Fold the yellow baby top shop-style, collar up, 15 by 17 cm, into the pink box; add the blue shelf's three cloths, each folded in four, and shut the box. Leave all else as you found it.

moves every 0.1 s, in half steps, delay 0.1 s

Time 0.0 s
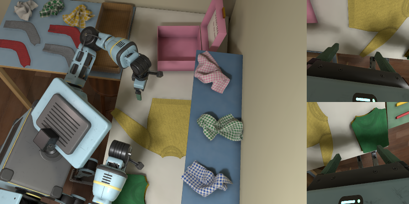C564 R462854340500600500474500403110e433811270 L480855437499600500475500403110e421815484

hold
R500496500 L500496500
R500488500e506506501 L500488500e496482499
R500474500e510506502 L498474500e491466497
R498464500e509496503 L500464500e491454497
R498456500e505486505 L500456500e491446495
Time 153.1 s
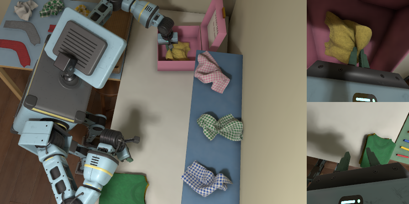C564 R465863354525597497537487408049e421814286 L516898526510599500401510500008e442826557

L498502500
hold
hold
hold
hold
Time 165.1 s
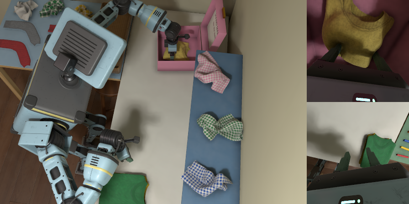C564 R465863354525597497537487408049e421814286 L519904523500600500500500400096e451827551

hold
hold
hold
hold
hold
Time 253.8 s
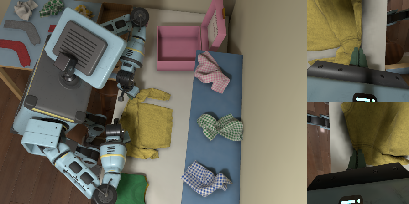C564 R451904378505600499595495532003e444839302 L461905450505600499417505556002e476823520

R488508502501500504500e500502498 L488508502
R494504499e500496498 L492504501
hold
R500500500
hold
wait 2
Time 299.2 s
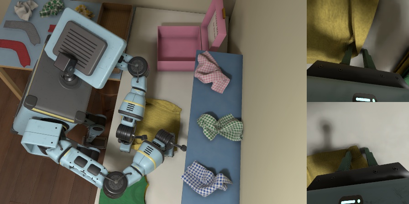C564 R518906374522597506486509401035e454839316 L462907379500600500480500402026e477827450

R501502506500498500494 L503504506500500500495e500492502
R501502506 L503504506e500492502
R501504506500500500495 L501504506498500500496e503498506
R501504508 L501504506
R501504506500500500494 L501504506500500500496
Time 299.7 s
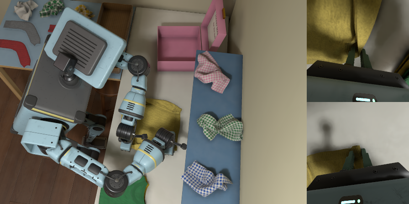C564 R518906376522597506487509401024e455839317 L462907380500600500480500402017e477826451

R501504506 L501504506
R501504506498500502494 L501504506500500500497
R501504508 L503504506
R501504506500500500496 L503504506500500500497
R501504506 L503504506
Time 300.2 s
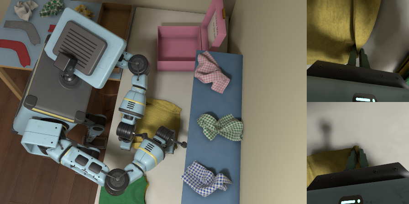C564 R519906378522597506487509401006e456839319 L462907381500600500480500402005e477825452

R501506504 L501504506
R501506504
hold
R500506500500500500495 L502504502500500500495
hold
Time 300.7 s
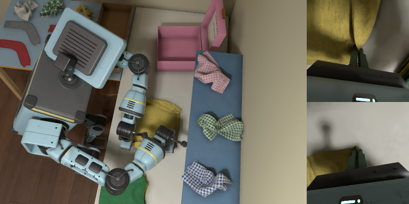C564 R519906379522597506487509401003e456839319 L462907382500600500479500402003e478825453

hold
hold
R500504500
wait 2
R500500500498500502500 L501496504
R500494502496500503500 L501490506500498500500
R500488502496502501500 L501482506
R501484504 L501476506
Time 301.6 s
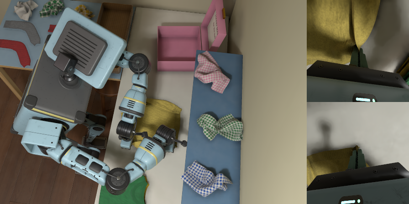C564 R519905379521598505487507401003e457839320 L462905383500600500480500402002e478824454

R501484506498500500500 L501476506500498500500
R501484506496498501500 L499478508
R503486506492500501500 L502480510498498502500
R501488508490500502500 L502482512494498501500
R502490510488500502500 L500484516494500501500
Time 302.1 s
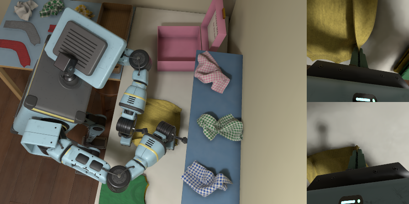C564 R519901380521598501487504401003e458837322 L463900385500600500481500402002e479821456

R502490512488500502500 L501486518494500501500
R502490512490500502500 L501488520494498501500
R502494512490500502500 L503490520492498501500
R502496512490500502500 L503494520
R502498514492500501500 L501496520494500503500
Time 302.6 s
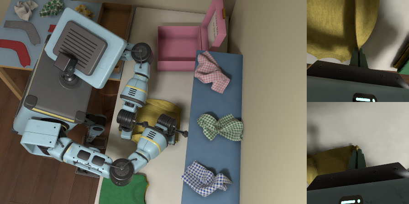C564 R520899384519598491487493401003e462834330 L463896390499600493483493402002e482819466

R502498514494500499500 L501498520492498503500e505492530
R502498512494500501500 L501498522492498501500e505494536
R502498512494500501500 L503498522494498501500e505500534
R502500514494500501500 L503500522494500501500e505504534
R504500514494500501500e508490523 L503502520496500501500e500500528
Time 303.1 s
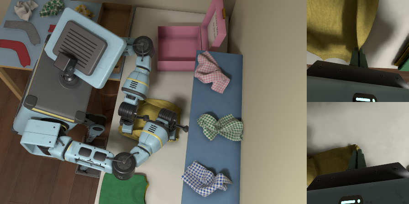C564 R520898387519597485487487402003e464833336 L464895396498599487484487402002e483819475

R502502512496500501500 L501504520496498501500
R502502512496500501500 L501508520
R500508512496500501500 L501514520498500500500
R502508510 L502512516496500501500
R501508508498500500500 L502512512496498503500
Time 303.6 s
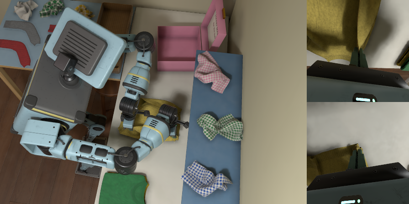C564 R521899390518596481487484402003e465833341 L464897401498599484484484403002e484820482

R501508506 L502514510
R501508504500500500500 L501514508502498500500
R501510504502500500500 L501516506
R501510504 L501516506
R500510502502500500500 L501516506502500500500
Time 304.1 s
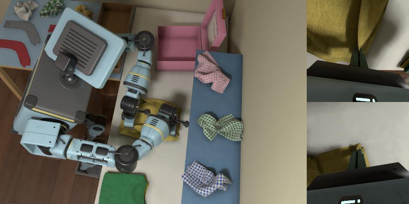C564 R521901392518597482487484402003e465834342 L464901403498599484486484402002e484822483

R500510502 L501514504
R500508502502500500500 L500512502502498500500
R500506502502500500500 L500510502502498500500
L500506502
R500502500
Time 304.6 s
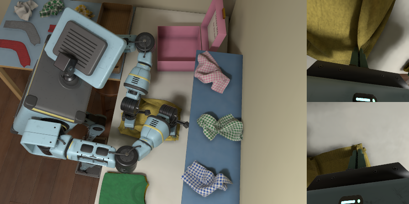C564 R521903392519597483487486402003e465835342 L465904404498599486487486402002e484824482

hold
hold
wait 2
Re498512498
Re495526497
Re495528497
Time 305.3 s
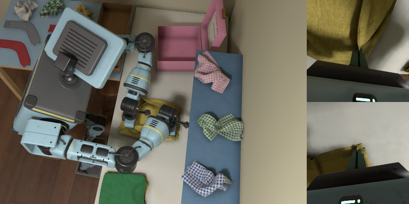C564 R521904393519597484487486402003e465838341 L465905404498599486487486402002e484824482

R502498498496500501500 L500496498496500501500
R501492496488500502500 L497488496488500502500
R501486496484500500500 L497482494484500502500e500494526
R499484496484500500500 L497480494484500502500
R499482494484502502500 L499478494484500502500
